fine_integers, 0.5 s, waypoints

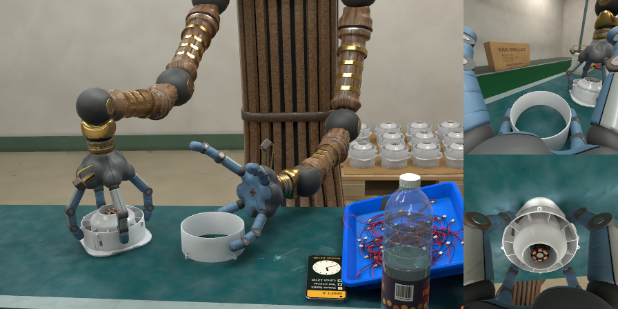R 887 -358 42, 0 0 -100, -80 -60 -1, 138, tips 0 -79 179, 78 -1 179, 0 78 179, -79 -1 179. L 919 -105 113, 73 -67 13, -54 -46 70, 195, tips 0 141 158, 141 0 160, 3 -107 178, -107 3 178. Camera 2053 138 636, -93 -16 -34, -15 99 -6
88717,-35781,4245,-28055,14011,-8,13762,0,-7923,17899,7842,-71,17911,1,7800,17911,-7922,-53,17906,91877,-10548,11270,15871,350,13043,19540,0,14136,15774,14056,1,16042,297,-10681,17839,-10707,314,17832

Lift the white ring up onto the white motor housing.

89120,-34808,10903,-28052,14014,-40,12318,0,-6111,17789,4834,-6,17601,-4,4864,17596,-4918,-1,17601,90578,-12062,14171,15941,363,13007,19540,0,14165,15773,14031,1,16072,-181,-9939,18072,-9949,-175,18068
